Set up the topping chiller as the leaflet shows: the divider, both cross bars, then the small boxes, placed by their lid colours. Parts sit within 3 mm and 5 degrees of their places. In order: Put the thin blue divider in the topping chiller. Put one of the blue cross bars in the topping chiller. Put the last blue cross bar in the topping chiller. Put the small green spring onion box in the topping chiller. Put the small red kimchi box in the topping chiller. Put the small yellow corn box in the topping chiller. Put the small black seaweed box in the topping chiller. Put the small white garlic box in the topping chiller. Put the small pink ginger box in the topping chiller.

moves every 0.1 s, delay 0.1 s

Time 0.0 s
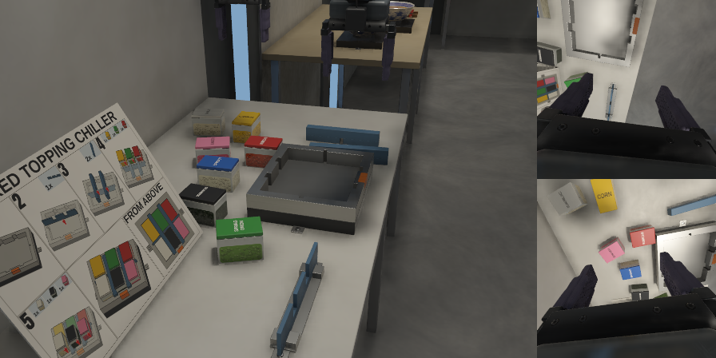C528 R486574566500600500595500470094e493532655 L540572485500600500595500470094e590533559

hold
B500500497
B499501489
B499503478
B499505466
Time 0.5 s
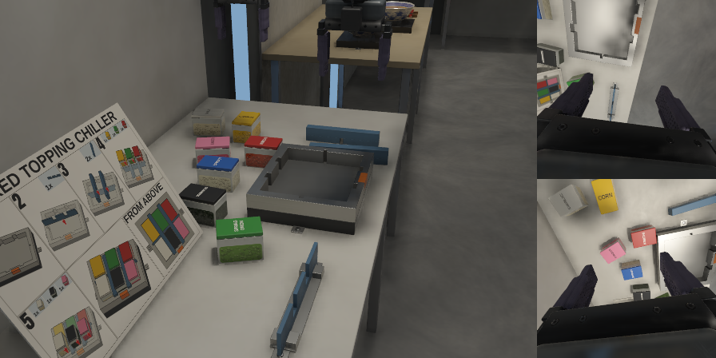C528 R485574568500600500594500467094e495532657 L536572485500600500594500467094e588533558

B498506456
B497506447
B497507440
B497508433
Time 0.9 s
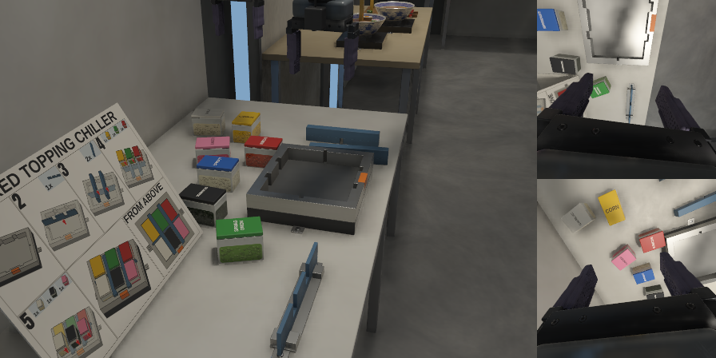C528 R482574577500600500589500454094e502532663 L522572489500600500589500454094e584533554

B497509428
B497510425
B497510423
B497510423
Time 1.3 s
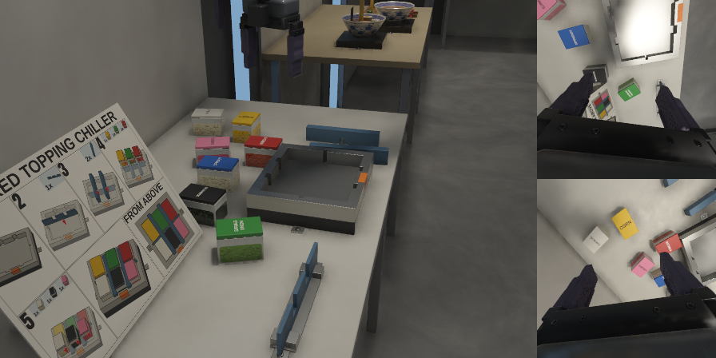C528 R480574593500600500577500436094e519532673 L499572498500600500577500436094e575533548

B497509425
B497509428
B497508433
B497508440
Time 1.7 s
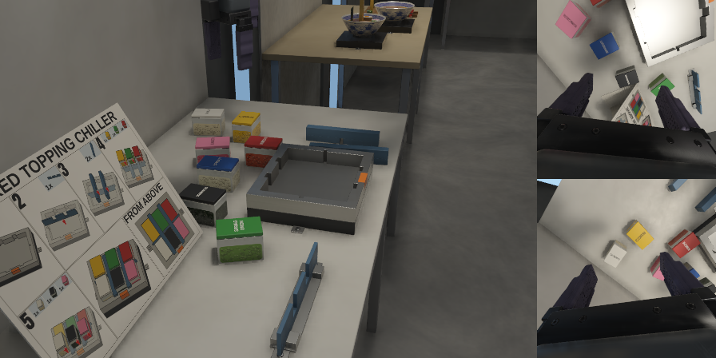C528 R483574612500600500558500419094e542532679 L477572515500600500558500419094e561533543

B497507447
B498505456
B499504466
B499503477
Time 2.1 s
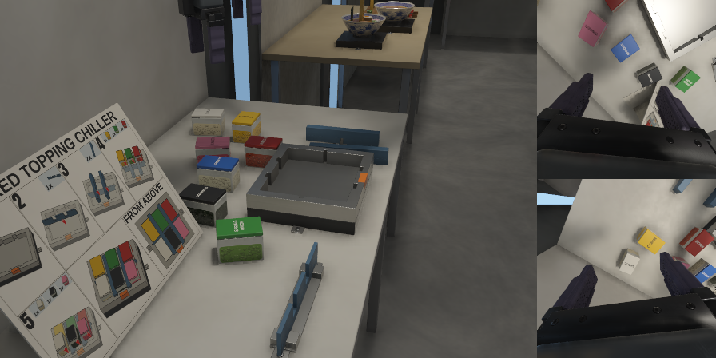C528 R486574621500600500547500412094e552532680 L468572525500600500547500412094e556533543

B499501488
hold
hold
hold
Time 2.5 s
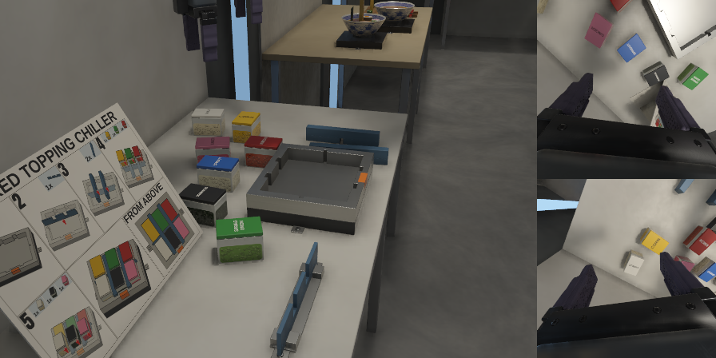C528 R486574623500600500544500410094e556532680 L465572528500600500544500410094e553533543

hold
hold
R500502500 L500502500
R500507500e500508500 L500508500e500508500
R500515500e500516500 L500515500e500516500
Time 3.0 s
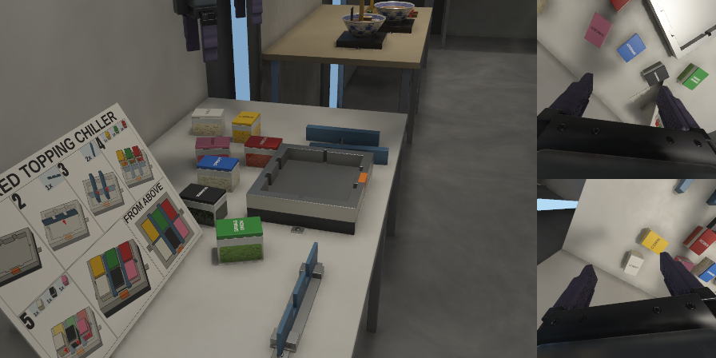C528 R486575623500600500544500410094e556533680 L465574528500600500544500410094e553535543

R500522500e500520500 L500521500e500521500
R500526500e501520501 L500525500e501521500
R500524500e501520500 L500524500e501521500
R500521500e500520500 L500521500e500520500
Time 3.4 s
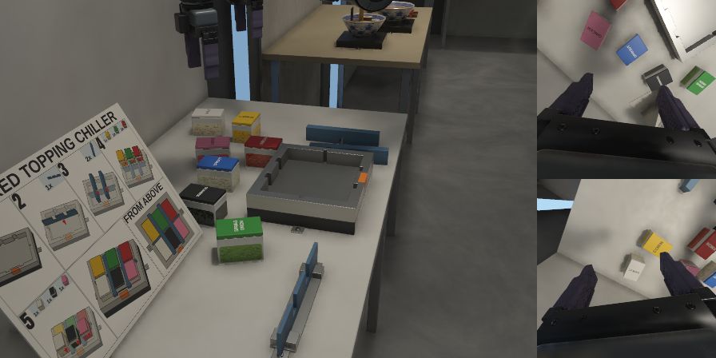C528 R486586623500600500544500410094e556542680 L466584528500600500544500410094e554544543

R500518500e500520500 L500519500e500520500
R500519500e500520500 L500520500e500520500
R500520500e500520500 L500520500e500520500
R500519500e500520500 L500519500e500520500
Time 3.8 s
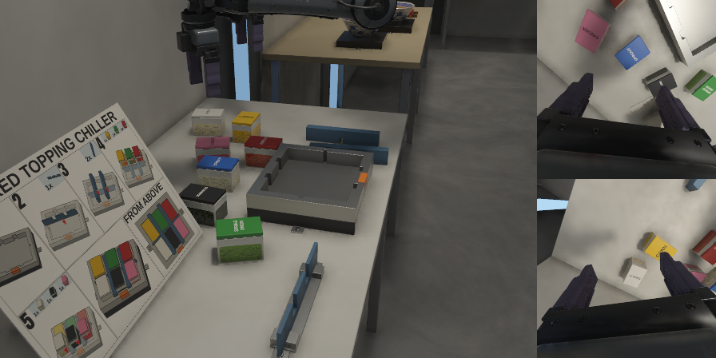C528 R486593623500600500544500410094e556549680 L466592528500600500544500410094e554550543

R500515500e500520500 L500515500e499520500
R500508500e500515499 L500508500e499514500
Re500506500
hold
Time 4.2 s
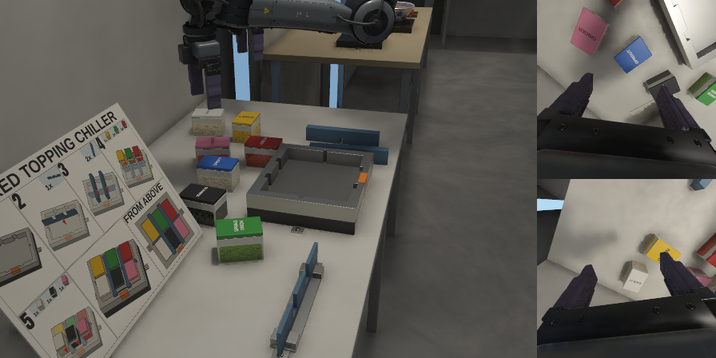C528 R486598623500600500544500410094e556557680 L465597528500600500544500410094e553558543

hold
hold
L505503488499497501460
L510506476499495502460
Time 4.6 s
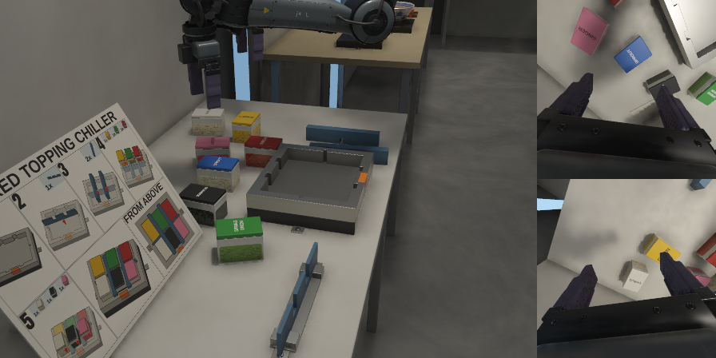C528 R486598623500600500544500410094e556557680 L466597526499600499546500411094e554559542

L514508469499494503460
L514508468498493503500
L516509462497492503460
L518510456497490504464
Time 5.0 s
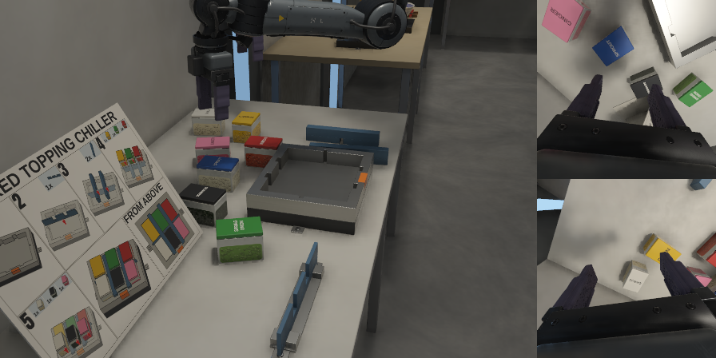C528 R486598623500600500544500410094e556557680 L471601514496600497554500416061e559560540

L519511453497490504500
L520512454497490504500
L520512453496490504500
L520512453496490504500
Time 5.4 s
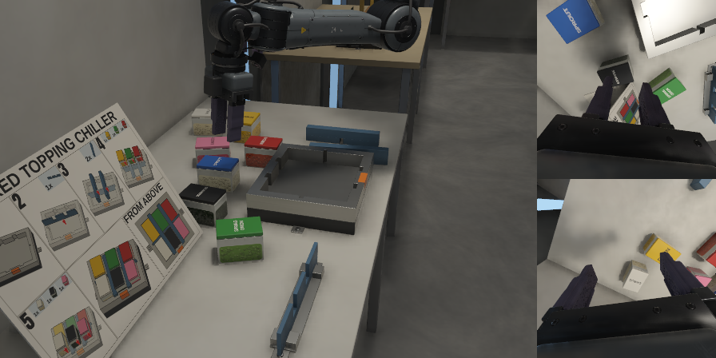C528 R486598623500600500544500410094e556557680 L481606490490599491567500426033e567561536

L519511453496490503500
L519511453496490503500
L520511453496490503500
L520512454496490503500
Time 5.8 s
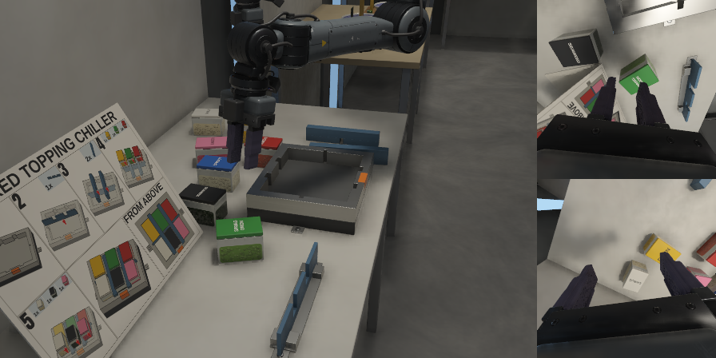C528 R486599623500600500544500410094e556557680 L489611469487598484578500437033e569561532

L520512454495490503500
L520512454495490503500
L521513454495490503500
L520514454495490503500
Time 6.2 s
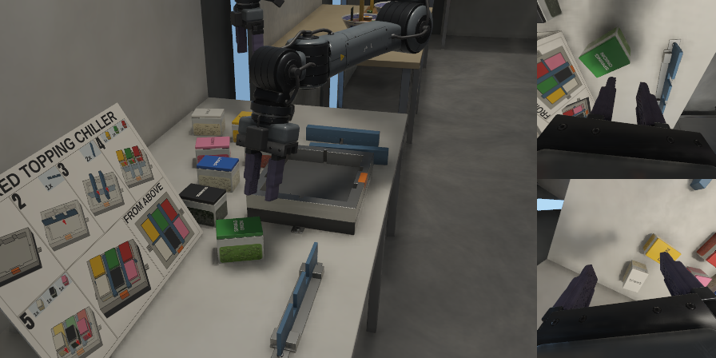C528 R486599623500600500544500410094e556557680 L498617449486596475587500450033e569560527

L520514453495490502500
L520514454495491502500
L519514457496491502500
L517514462496492501500
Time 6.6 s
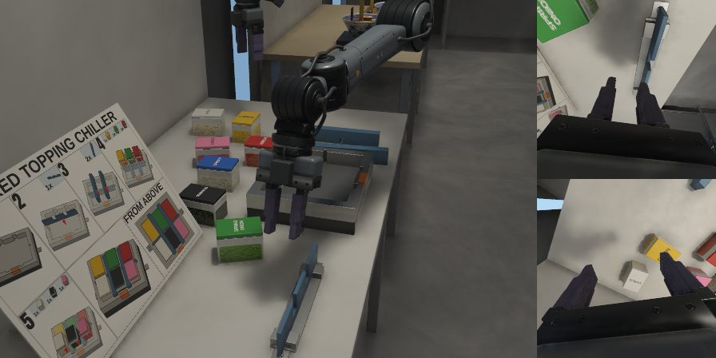C528 R486599623500600500544500410094e556557680 L506623431486594468592500461033e568558521

L513511471497494501500
L509508480497495501500
L505505490
hold
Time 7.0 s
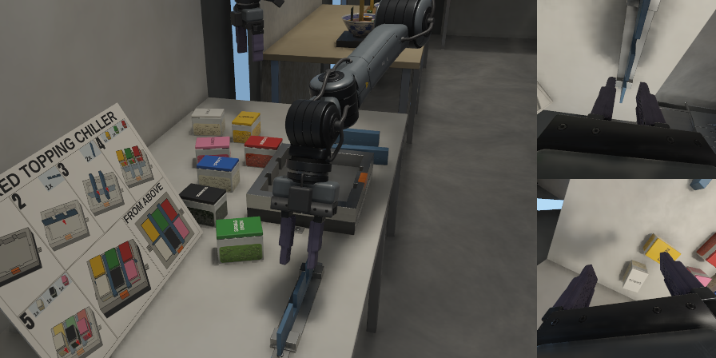C528 R486599623500600500544500410094e556557680 L511627419488592463595500470033e566554513

hold
hold
L500510501
L500519501
L500523501
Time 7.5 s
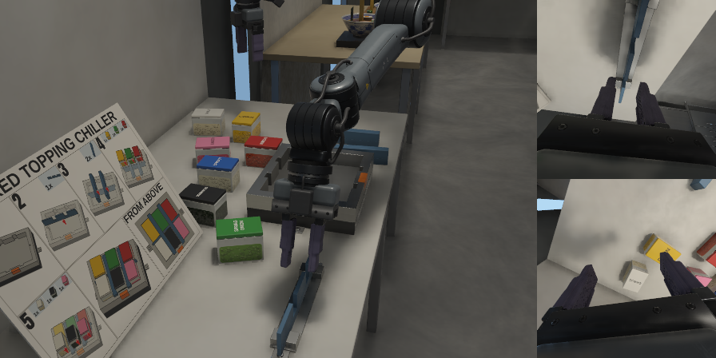C528 R486599623500600500544500410094e556557680 L511630419488592463595500470033e565554512

L500523501500500500468
L500519501
L500513500
L500506500
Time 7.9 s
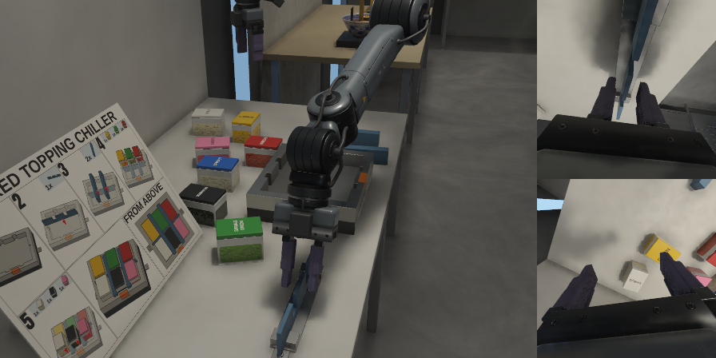C528 R486599623500600500544500410094e556557680 L511639419488592463595500470029e562552510

L500502500
hold
hold
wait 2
L500489500
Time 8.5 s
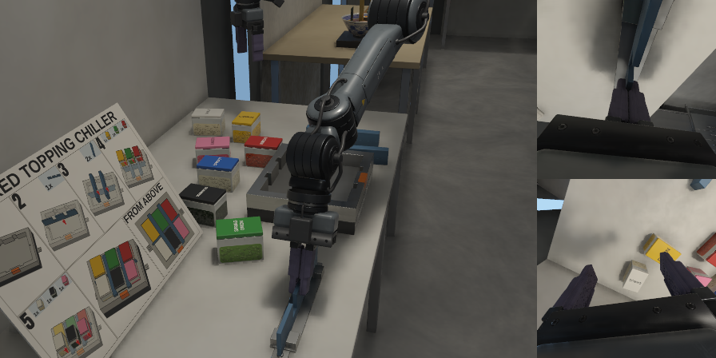C528 R486599623500600500544500410094e556557680 L511640419488592463595500470006e562551509

L500476502
L501466511
L503464523
L505472537
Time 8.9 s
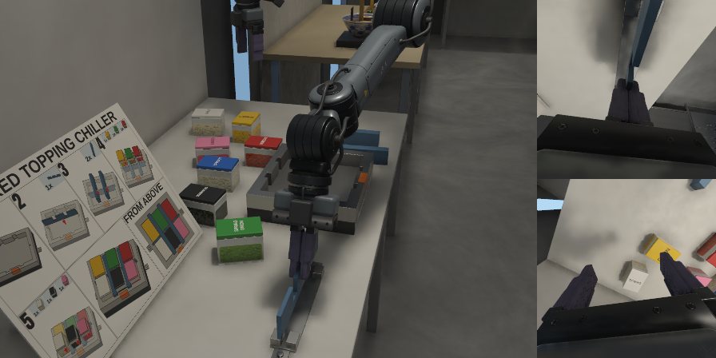C528 R486599623500600500544500410094e556557680 L511629423488592463595500470006e569557518

L506482547
L507489552
L507493552
L507496552
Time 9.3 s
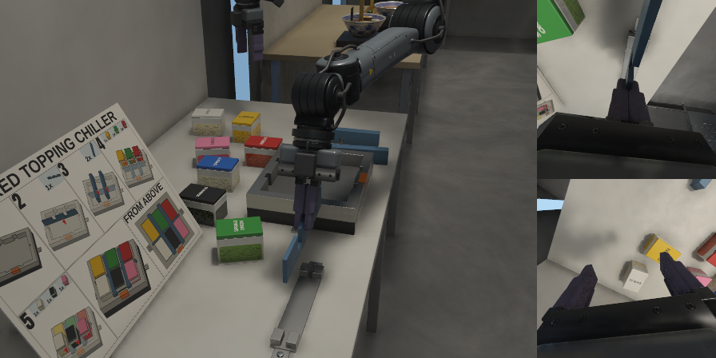C528 R486599623500600500544500410094e556557680 L515621443488592463595500470006e582563533

L506498553
L506500553
L507500553
L507501553e537494504
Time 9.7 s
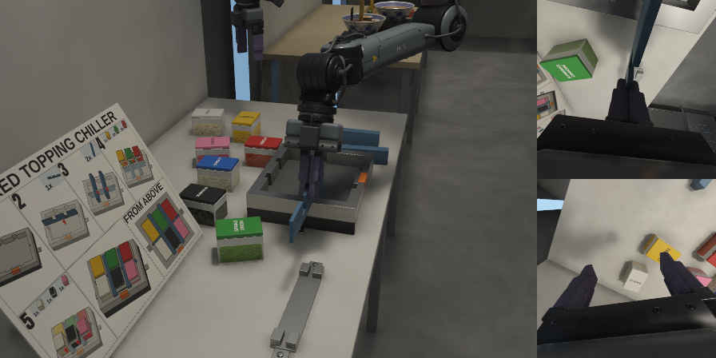C528 R486599623500600500544500410094e556557680 L517620464488592463595500470006e593563541

L506501552
L506501552
R500500500 L506502552
L506503550
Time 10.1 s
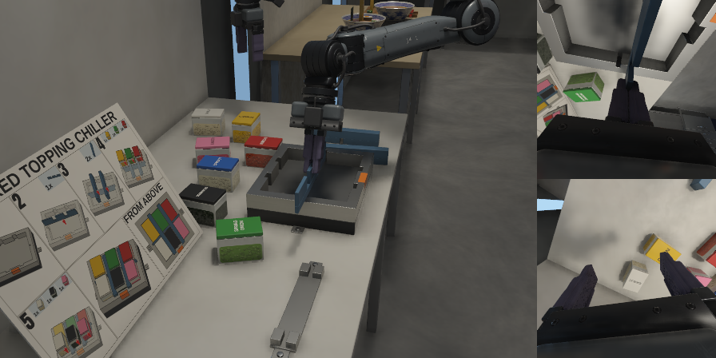C528 R486599623500600500544500410094e556557680 L520620487488592463595500470006e608560539

L506504546
L505506535
L503506523
L501504511
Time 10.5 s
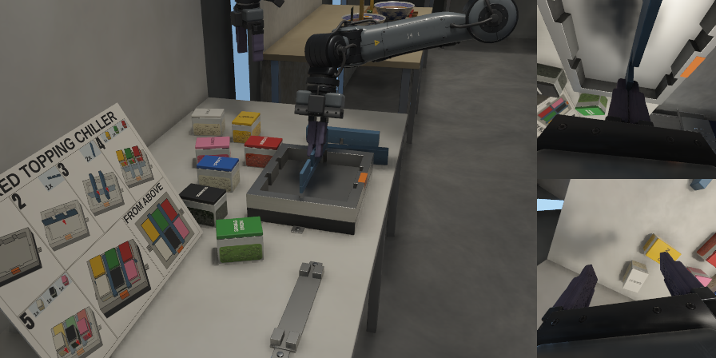C528 R486599623500600500544500410094e556557680 L524622508488592463595500470006e612557528

hold
hold
hold
L499504500
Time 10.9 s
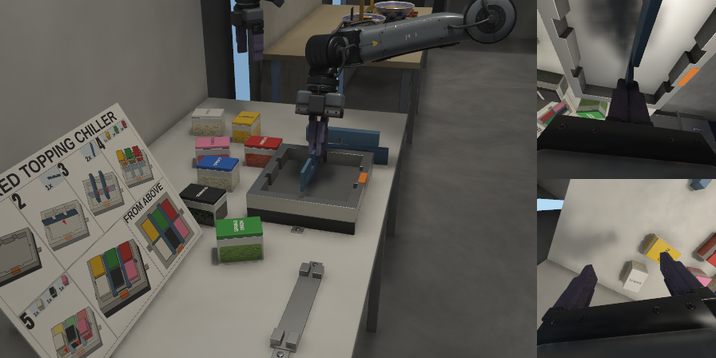C528 R486599623500600500544500410094e556557680 L524623510488592463595500470006e612557528

L498507500
L499508500
L500508500
L500510500
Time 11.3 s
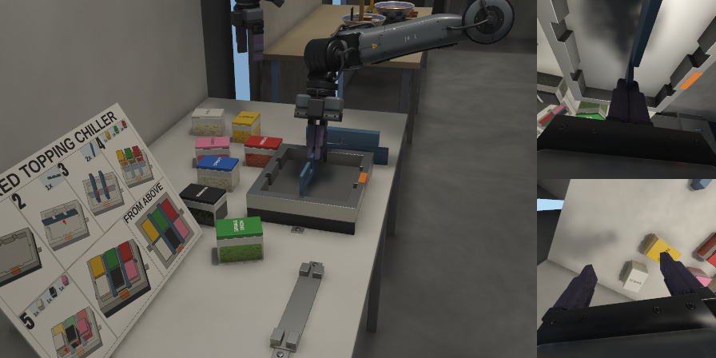C528 R486599623500600500544500410094e556557680 L523626509488592463595500470006e612558532

L500512500
L500513500
L500513500
L500511500
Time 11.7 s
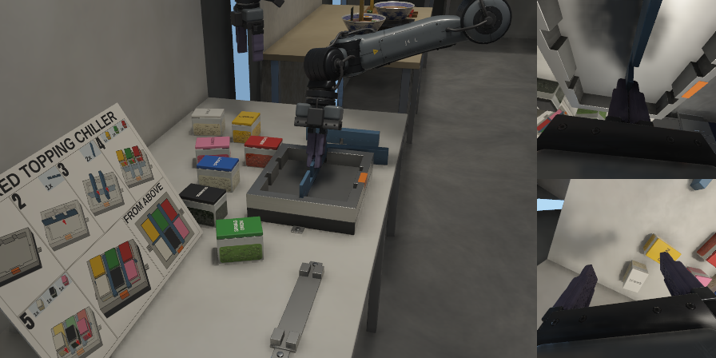C528 R486599623500600500544500410094e556557680 L523631510488592463595500470006e612558536

L500508500
L500504500
hold
hold
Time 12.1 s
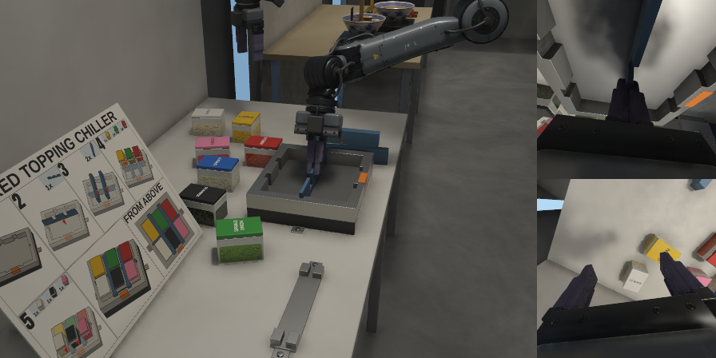C528 R486599623500600500544500410094e556557680 L523634509488592463595500470006e611559539

L500501500500500500516
hold
hold
hold
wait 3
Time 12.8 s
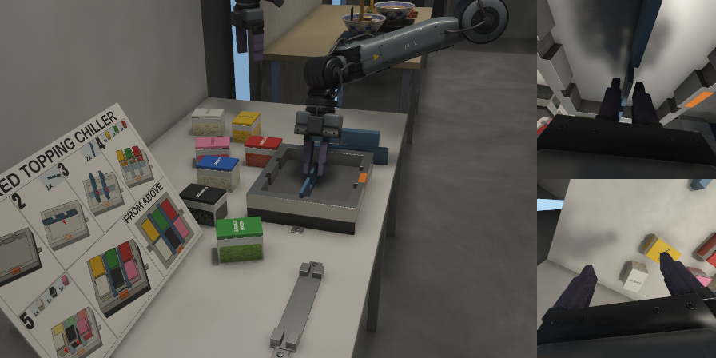C528 R486599623500600500544500410094e556557680 L523634509488592463595500470022e611559539

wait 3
R500498500 L500498500
R500492500e500492500 L500492500e500492499
R500484500e500483500 L500484500e500483500
R500478500e500479500 L500478500e500478499
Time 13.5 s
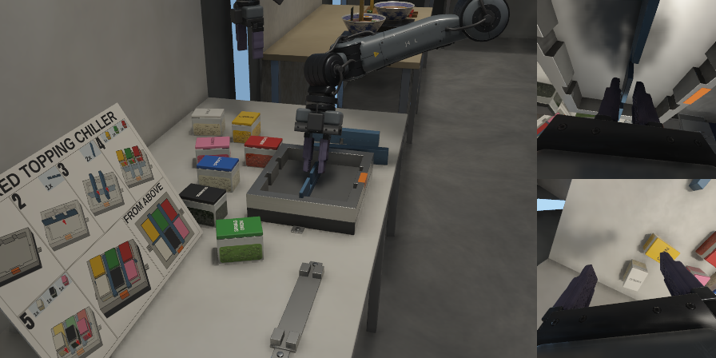C528 R486594623500600500544500410094e556553680 L523630509488592463595500470022e612555539

R500475500e500480499 L500474500e501479497
R500476500e499480499 L500475500e500480497
R500479500e500480500 L500479500e500480499
R500480500e500480500 L500481500e500480500
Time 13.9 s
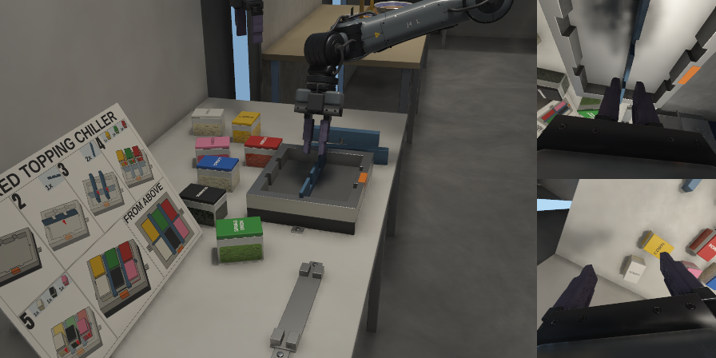C528 R486585623500600500544500410094e556547680 L523621510488592463595500470022e612548538

R500480500e500480500 L500481500e500480500
R500484500e500480501 L500484500e499480503
R500491500e501483501 L500491500e499485505
Le500493503
